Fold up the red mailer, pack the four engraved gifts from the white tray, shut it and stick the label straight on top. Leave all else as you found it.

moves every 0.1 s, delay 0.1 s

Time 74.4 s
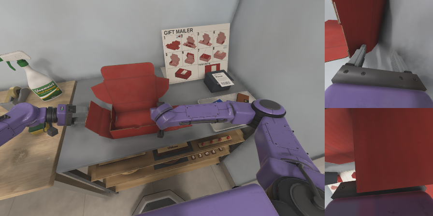C552 R496636352488571569401499485006e586594314 L421629338581548534452587492069e368580239 E488551

L536479506499501500500
L535482506
L532489505499500504492
L528497505499499508500
L524502504499498514492
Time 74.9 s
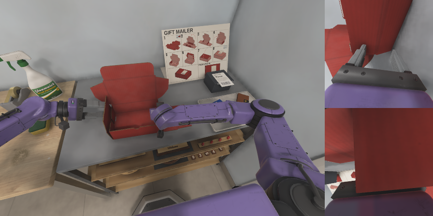C552 R495637352488571569401499484006e585594314 L434622341582547533453588492064e369579243 E488551

L519505503500495523500
L515508502501493531494e506468510
L511509501503491540500e510459514
L507511500505490546500e517450520
L504512501509489549500e525444526
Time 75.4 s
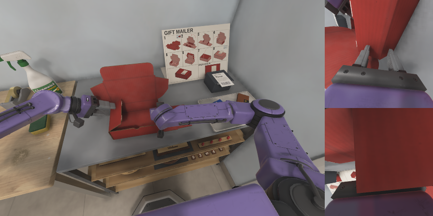C552 R495637352488571569401500484006e586594314 L442624342563568537430571488050e371570248 E488551

L502513501512490550496e533443532
L501515501515492547500e539451537
L500518501516494543495e541463539
L498519501516496534500e536478535
L497520501514497525496e525492528
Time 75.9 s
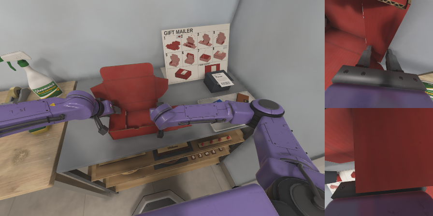C552 R495637352489571569401500484006e585594314 L443629341509584553403520485042e382551259 E488551

L496517500510498515500e514500518
L496513500505499508492e506503510
L492507499502500505500e502501503
L490505499500500505490e500499500
L490502499499500505492
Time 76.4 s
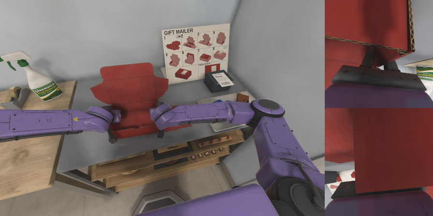C552 R495637352489571569401500484006e585594314 L442634341490577563401500483030e388549266 E488551

L494501499499500505490
L496501500499500503477
L498500500
hold
hold
hold
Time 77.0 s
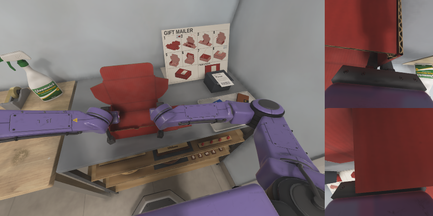C552 R495637352489571569401500484006e585594314 L440634341487577563401497483013e388549265 E488551

hold
L498504500
L498507500
L498511500
L498513500
hold
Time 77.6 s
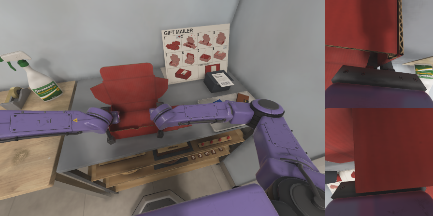C551 R495637352489571569401500484006e585594314 L440635341487577563401497483013e388549266 E488551

L498513500500500502510
L498514500
hold
hold
hold
L498507503501500501490
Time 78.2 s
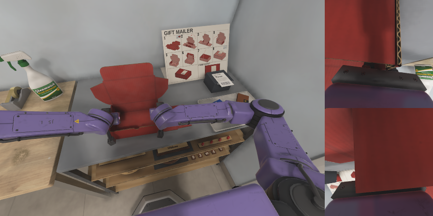C551 R495637353489571569401500484006e585594315 L440637341487577562401496484023e389550267 E488551

hold
hold
L497507503501499502496
hold
hold
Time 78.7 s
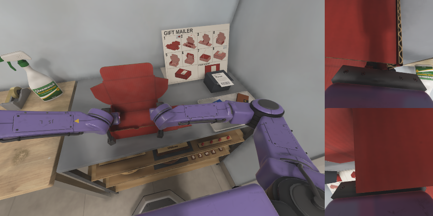C551 R495637353489571569401500484006e585594315 L440637341487577562401496484015e389550267 E488551

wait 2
L498503503501500501510
L498500503501500501509
L498496503501500500500
L498493503502500500495
L498494502502499501500
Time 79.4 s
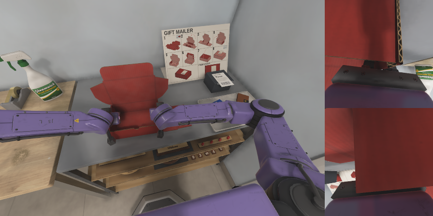C552 R495637352489571569401500484006e585594314 L440636341487578562401496484024e389549266 E488551

L498495501501500503500
hold
L499499500500500503500
hold
L500500500500500501480
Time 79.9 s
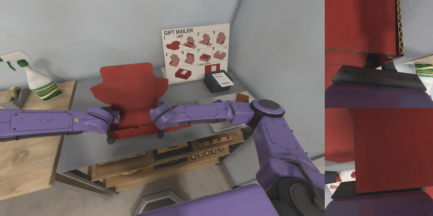C552 R495637352488571569401500484006e585594314 L440635341485577563401494484020e389548266 E488551

hold
hold
hold
hold
hold
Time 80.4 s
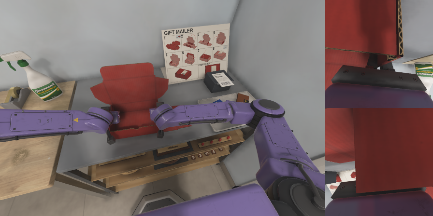C552 R495637352488571569401499484006e586594314 L440634341486576563401495484013e389548266 E488551

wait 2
L499502500
L499504500
L499506500
L499508501
L499509501
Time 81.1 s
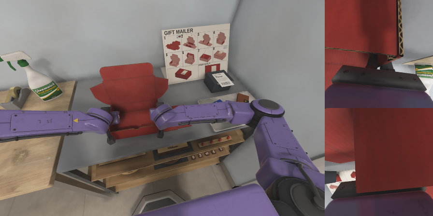C552 R495637352489571569401500484006e585594314 L440635341486576563401496484013e389549266 E488551

L499511501
L499513500
hold
L499514500
hold
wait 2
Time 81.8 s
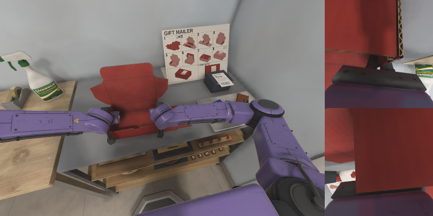C551 R495637353489571569401500484006e585595315 L440635342486576564401496484013e389549267 E488551

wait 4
L499514500498500502506
hold
L499512501499500503506
hold
L499509502500500502500
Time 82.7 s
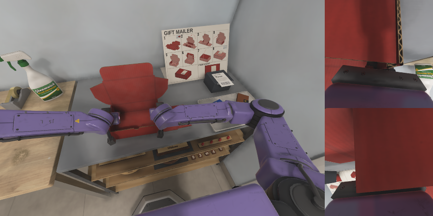C551 R495637352489571569401500484006e585594315 L440636341485577562401495484015e389549267 E488551

hold
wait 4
L500501502500500500500
hold
hold
L500501502500500501506
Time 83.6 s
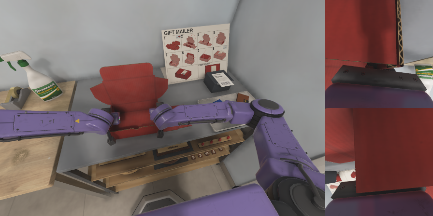C552 R495637352489571569401500484006e585594314 L440636341486577562401495484014e389549267 E488551

L500500501500500500500
hold
hold
hold
L500501500500500501490
hold
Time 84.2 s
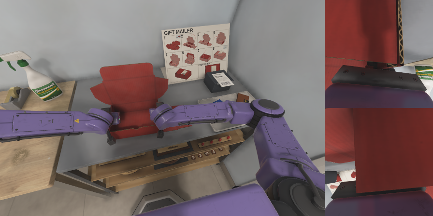C552 R495637352489571569401500484006e585594314 L440636341487577562401496484014e389549266 E488551

L499501500
hold
R500502501501500500516
L500502498501500500500
R500502500499500500507 L501503497502500497500
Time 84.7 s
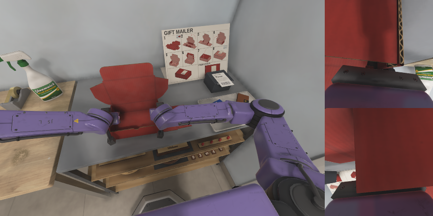C552 R495637352489571569401500484022e585594314 L440636341487577562401497483013e389549266 E488551

R499500498491500499500
R497497496483500497506
R496493494476499496500
R492490492474498496512e485485508 L501503499501500499500
R484491491478498497500e477489509
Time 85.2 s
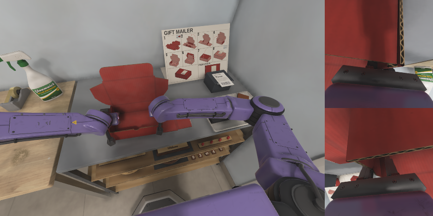C552 R495636351491582556401500484045e584592315 L440636340489577563401500483013e388550265 E488551

R474493491485499498500e470493510
R467496493e464496510
R465498498496500499500e465499508
R468499508e467501506
R473499517
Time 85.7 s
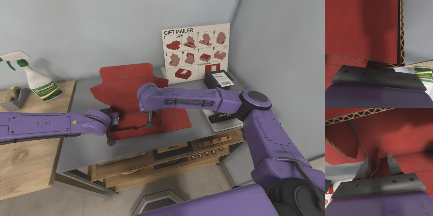C552 R485634348493591541402500483046e574589319 L440636340489577562402500483013e387550265 E488551

R483500517
R492497509500500501496
R504484492499499501500
R514470477497499502481e520486499
R524460468493497505500
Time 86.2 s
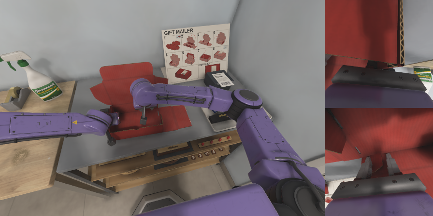C552 R480632351492591540402499482028e567589320 L440637340489577562402500482013e388550265 E488551

R532458468489497508491
R542464480488497512500e558494485
R551474493490499516495e570505475
R557484505493500520500e577513464
R561491513495501522497e578517454
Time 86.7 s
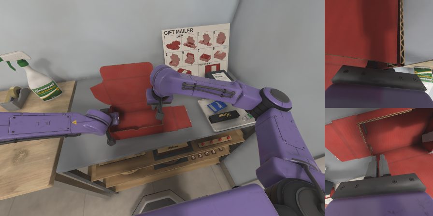C552 R494618343478593529403484480010e584584316 L440636340489577562402500482013e388549265 E488551

R562495517496502523500
R562497519497502523495
R561502520496502522500
R559508521495500520500
R556518521494499518500
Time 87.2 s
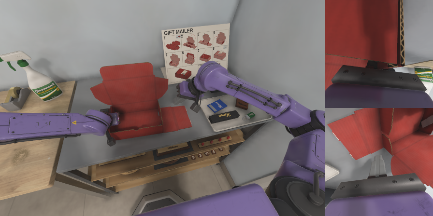C552 R517617349452584524412455484000e612588297 L440637340489577563401500483013e387550265 E488551

R554526522493497517500
R552532522492496516500
R548532521492496514500
R535524515
R520514509497499505500
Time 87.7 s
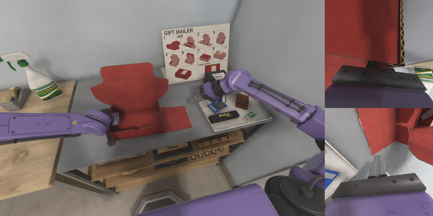C552 R537626357434574514425435486000e623586282 L440637340489577563401500483013e387550265 E488551

hold
hold
hold
hold
R498509498e500504499 L499502501502500497500
R497517497e500508498 L498502501502500494500
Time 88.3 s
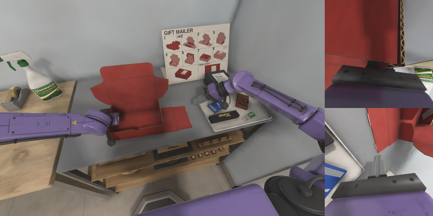C552 R540629358432572513427433487000e623586281 L440637340489577563401500483013e387550265 E488551

R495525495e500508498 L498502501503500490500
R493526495 L497502500503500489500
R486520494
R477512494
R470505494
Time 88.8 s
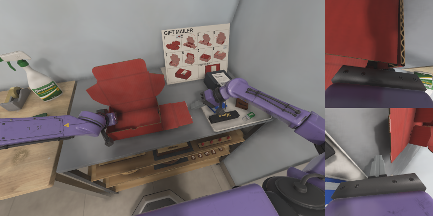C552 R537637356432572512427433487000e623589281 L440636339498577564402511483013e383552261 E488551

R467500495500500501500
R470493496498499508500 L500503501501500502500
R475486496496499515535 L500503501500500504500
R476481496494498520500 L501503501500500506500
R471480495494498522540 L503503501500500506500
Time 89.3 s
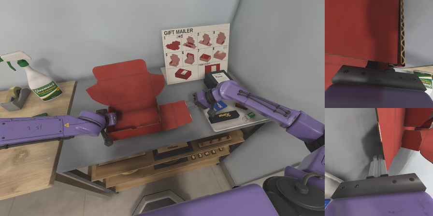C552 R527635355426566511433427488018e621591285 L439637340495577564402508482013e383552261 E488551

R466483495495498521525 L504503501500501505500
R460484493496498519529 L504503501500501504500
R459484494497499514500
R461482494497498509500
R463480494498499504500 L502502501501500501500
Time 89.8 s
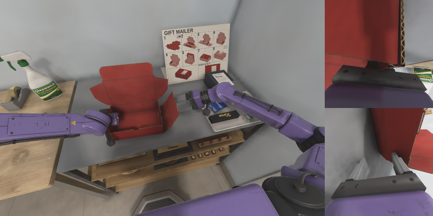C552 R514628352412547505453412492070e619595287 L440637340489577563402500483013e387550265 E488551

R464479494499499500497e486505517
R466483494500500498500
R468489494501500496494
R472496495502501492500
R475501496504502487495
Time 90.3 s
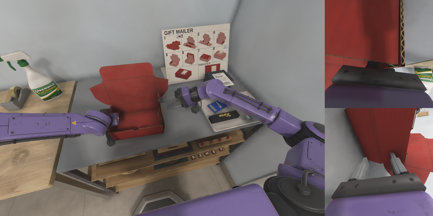C552 R501622350412547504452412492061e614597293 L440636339489577563401500483013e387550265 E488551

R481505497507504479500
R486508497511506471494e481483524
R491510498516509463500e476480528
R494511498521511458500e468480532
R496512500525511456500e460481535
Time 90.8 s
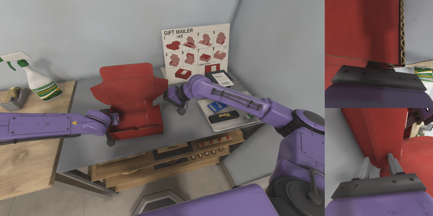C552 R494624348432572516427433487050e607592301 L440636340489577563401500483013e387549265 E488551

R497513501528511457496
R499514502530509460500
R500515502530507465496
R501517501527504473500
R502520501521502481495e471503512
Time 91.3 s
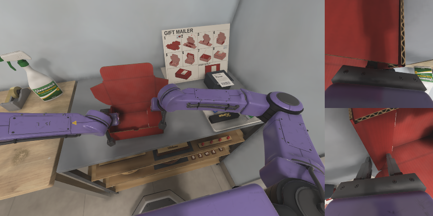C552 R493629348478583550403484483042e591585313 L440637340489577563401500483013e388550265 E488551

R504518501514501489500e485509505
R505515501507501494492e494507502
R509509502503500496500e501503499
R511506502501500495490e503499499
R511502502501500494492e501500499
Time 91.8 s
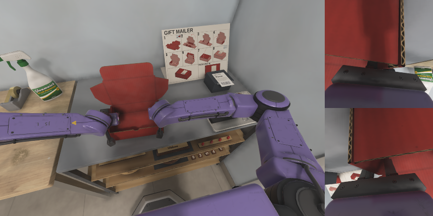C552 R494634348488577563402499483026e584586316 L441636339489577563401500483013e388549265 E488551

R510502502501501492490e498499501
R507503502501501493490e496499502
R506503503500501494490
R504504502500500495490
R503504502499500496491
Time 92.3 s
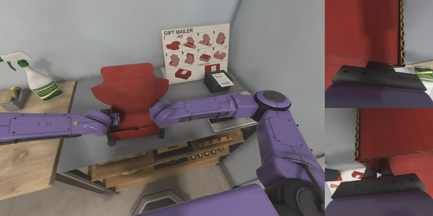C552 R496634348491576564402504482015e584586316 L441636340489577563401500483013e388549265 E488551

R502504502500500497493
R502505502499500497493
R502508502499500497493
R502511501
R502515501
R502517501
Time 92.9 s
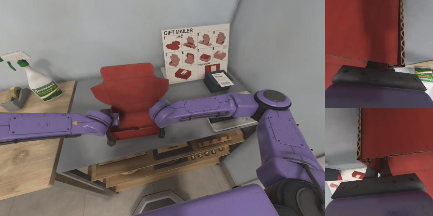C551 R496634349492576564402504482013e584585316 L441636340489577563401500483013e388550266 E488551

R502518501
hold
hold
hold
R502515501499501499509 L499502501501500500510
R501514500498501501512 L499502500501501500513
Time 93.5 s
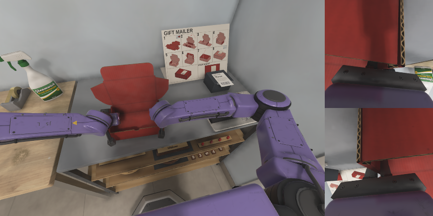C551 R496634349492576565402504482013e584586317 L441636340489577563401500483013e388550266 E488551

R500507500499502503500 L500501499
R500498499499502504500 L501497498
R500484499500501504500e505496498 L501479498501501500500
R500469499e505489499 L500456498
R500454499e504482500 L500436499
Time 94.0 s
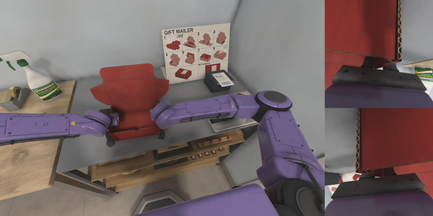C552 R497635347490577563401500484025e586586315 L441634338490577563401500484026e387549264 E488551

R501448499e501475501 L499429495499500500500
R500447500e500475502 L493436482492499499500
R504450502500501499518e502475499 L485448466483499497503e486485456
R524463506498504499500e518482492 L478460450475498495500e481494452
R548478511496507499533e537490481 L475468438470498494500e480502452
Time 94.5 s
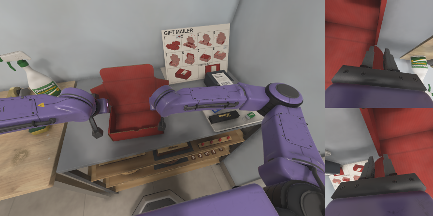C552 R497616347490577563401500484042e586579315 L438611333490582556401500483029e384540251 E488551

R569491514494510500500e553497471 L474471431467498493500e483504455
R580497517494511500512e557501464 L475472429465498493500e485505459
R583501517493512500500e556502459 L475472428465498493500e486509465
R583502517493512499500e551503457 L475474431466498493500e486515473
R583504516493513500500e546503455 L480481448474499495500e490514483
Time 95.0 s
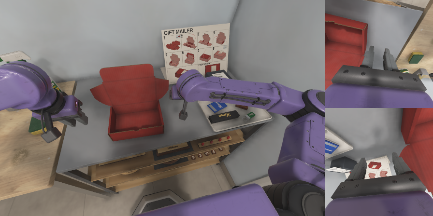C552 R523612353497581558400499497072e604576305 L428599307497598519402501480029e377541233 E488551

R583505516493513500500e543504453
R584506516493513501500 L495495487
R584507516493512501500
R584507515493512501500
R583507514494512501500
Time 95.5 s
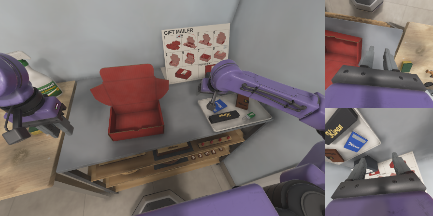C552 R554614359505586550401499513072e620577288 L424595297500600501402501479029e374545229 E488551

R582506514494513501500
R582506515494513501500
R583506515493512501500
R583506515493512501500
R582506514493512501500
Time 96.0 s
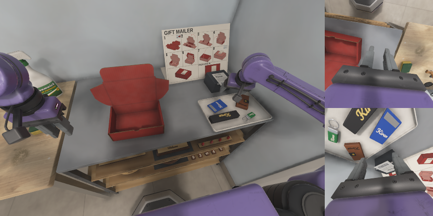C552 R586616365511590541404499529072e627577275 L424595297500600500402500479029e375545229 E488551

R578506513494512501500
R558505509
R535503505498505500500
hold
hold
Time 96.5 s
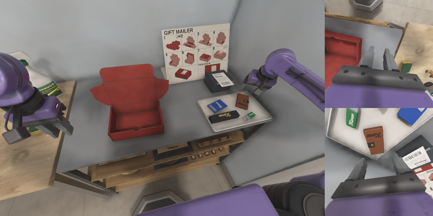C552 R609618369514593534408499540072e628577271 L424595297500600500402500479029e374545229 E488551

R500499500
hold
R500503501
R502519501500502500500
R503537501500504500500
R503553501
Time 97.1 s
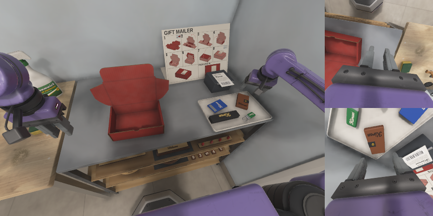C552 R610619369515593534409500540072e628577272 L424596297500600500402500479029e375545229 E488551

R502558500500503500500
R501547500
R501532499
hold
hold
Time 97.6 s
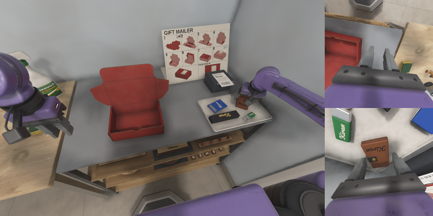C552 R611637370516593533410500544072e628579272 L424595297500600500402500479029e375545229 E488551

hold
R499501500500500500481
hold
hold
R500500500
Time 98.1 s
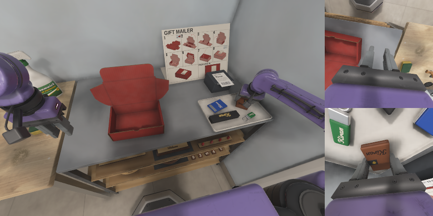C552 R611639370516593533410500544058e628579272 L424596297500600500402500479029e375545229 E488551

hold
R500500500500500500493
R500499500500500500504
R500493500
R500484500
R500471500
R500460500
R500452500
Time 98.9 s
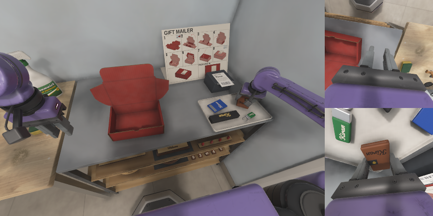C552 R611636370516593533410500544058e628579272 L424596297500600500402500479029e375545229 E488551

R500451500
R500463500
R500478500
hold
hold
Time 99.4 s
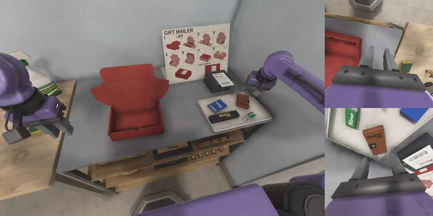C552 R611620370516593533410500544053e628577272 L424596297500600500402500479029e375545229 E488551

hold
hold
hold
R500499500500500500511
R500498500500500500521
R500496500
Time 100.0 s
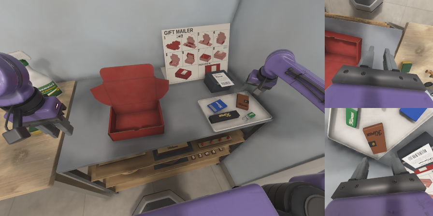C552 R611619370516593533410500544072e628577272 L424596297500600500402500479029e375545229 E488551

R500496500
hold
R500498500
hold
hold
hold
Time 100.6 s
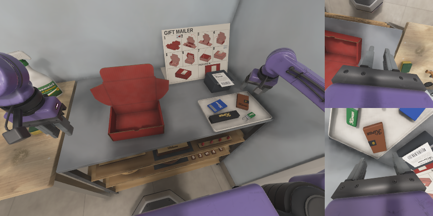C552 R611618370516593533410500544073e628577272 L424596297500600500402500479029e375545229 E488551

R499518498500497500500
R498537496500495500500
R499554495
R500558496500497500500
R500547498
R499531499
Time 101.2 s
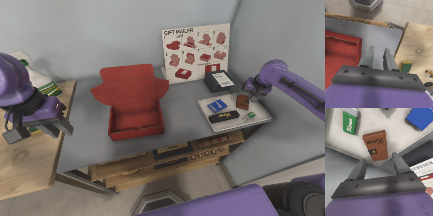C552 R611631369515593533408500540073e628578270 L424596297500600500402500479029e375545229 E488551

R499516499
hold
hold
R500500500500500500480
hold
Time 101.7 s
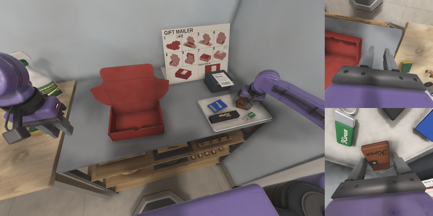C552 R611639368515593534408500540073e628579270 L424596297500600500402500479029e375545229 E488551

hold
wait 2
R500499500500500500493
R500498500500500500504
R500492500
R500484500
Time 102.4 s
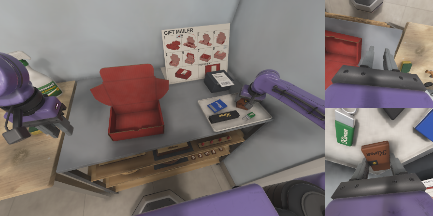C552 R611639368515593534408500540058e628579270 L424596297500600500402500479029e375545229 E488551

R500471500
R500460500
R500453500
R500451500
R500463499
